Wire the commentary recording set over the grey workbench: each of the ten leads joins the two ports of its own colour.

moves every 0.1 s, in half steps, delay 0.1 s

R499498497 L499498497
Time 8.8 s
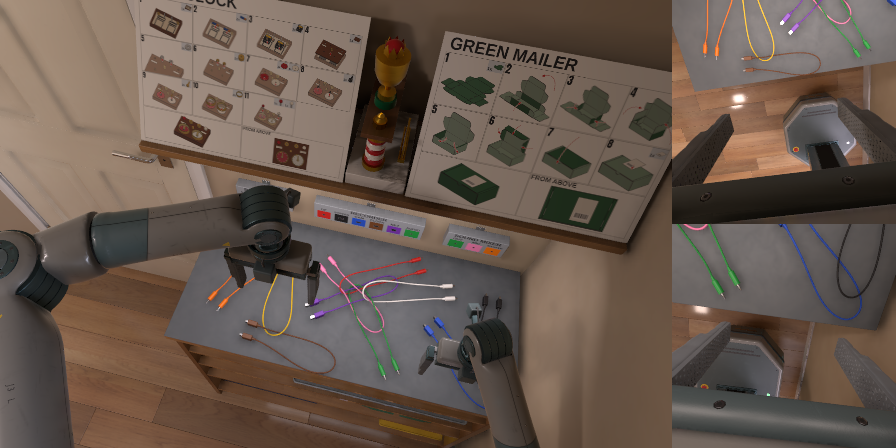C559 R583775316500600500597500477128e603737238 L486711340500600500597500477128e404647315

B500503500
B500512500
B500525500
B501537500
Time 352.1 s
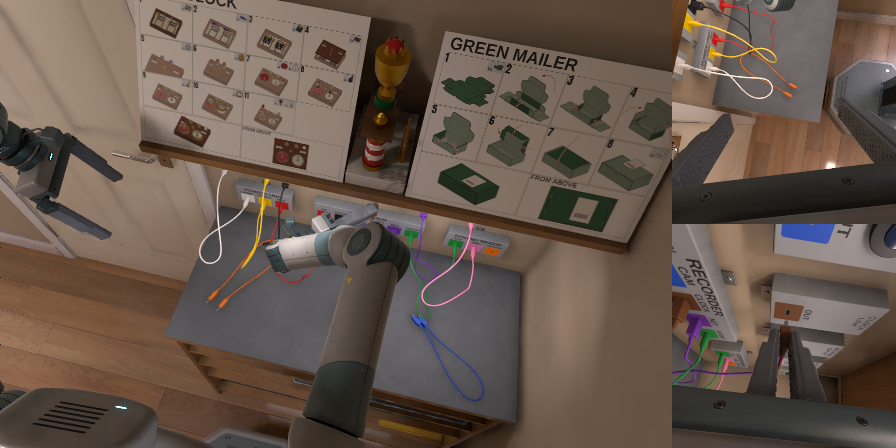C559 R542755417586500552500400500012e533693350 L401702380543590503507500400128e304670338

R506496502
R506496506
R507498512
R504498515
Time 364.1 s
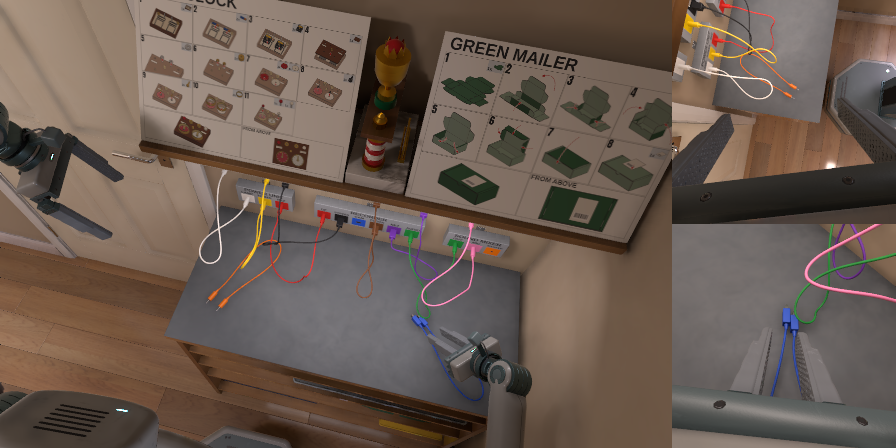C559 R586805349462571559585501553030e584763229 L402702380543590503507500400128e304670338

hold
R499500497
hold
hold
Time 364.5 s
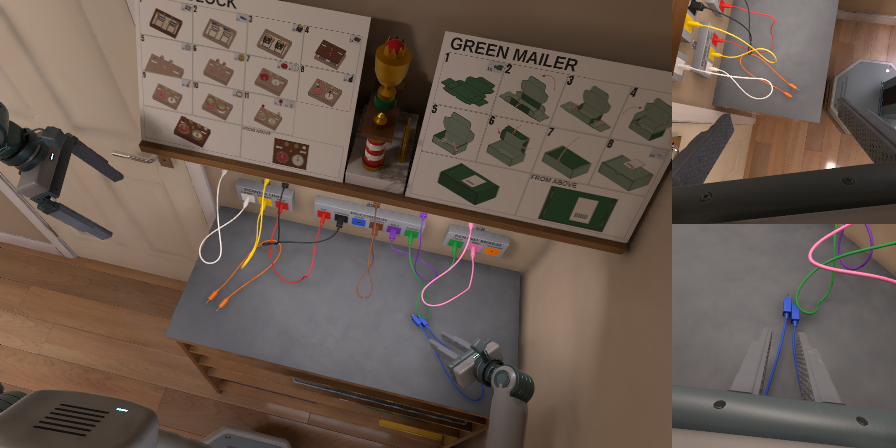C559 R587808349462571560584500554030e583764229 L402702380543590503507500400128e304670338

hold
R498498499
hold
R497498501
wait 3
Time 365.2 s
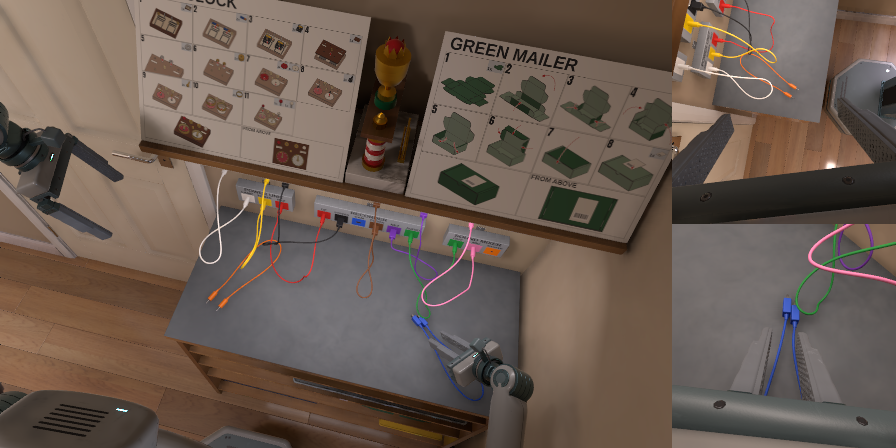C559 R586808349462571559584500554030e583764229 L402702380543590503507500400128e304670338

R490510501
R479524503
R473536504
R478538504
R486536503
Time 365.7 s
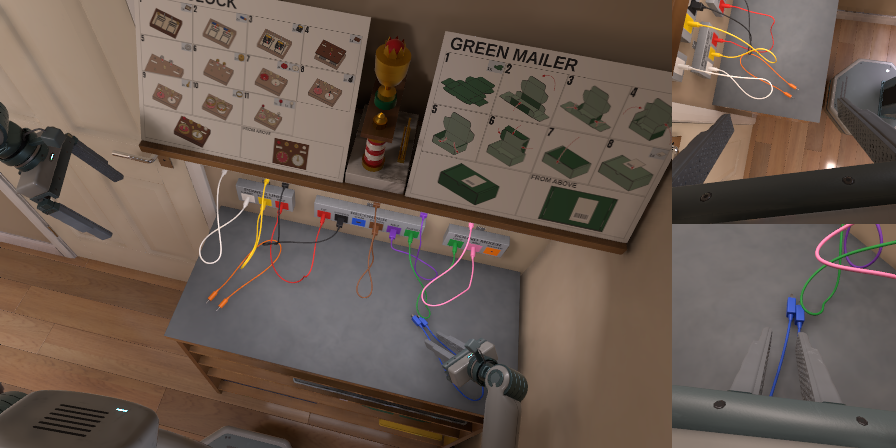C559 R583812350462571559584500554030e581767229 L402702380543590503507500400128e304670338

R490534501
R496526499
R497518498
R489508495
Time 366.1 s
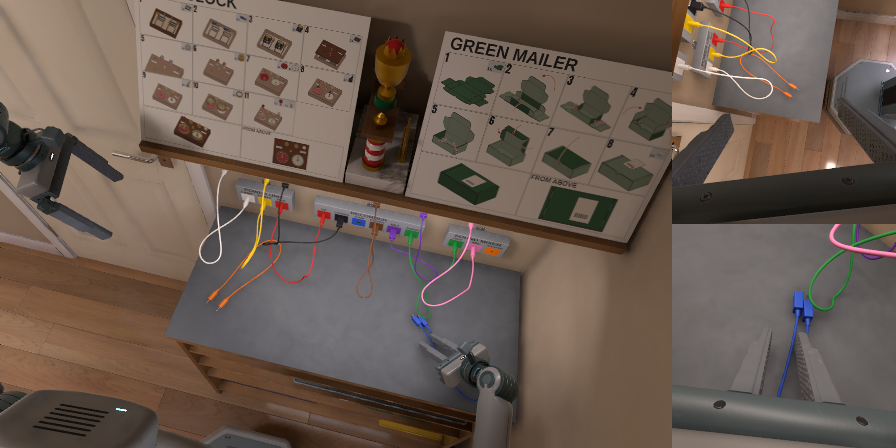C559 R582818350462571560584500554030e579769230 L402702380543590503507500400128e304670338

R478502493
R468498490
R463498490
R460498492
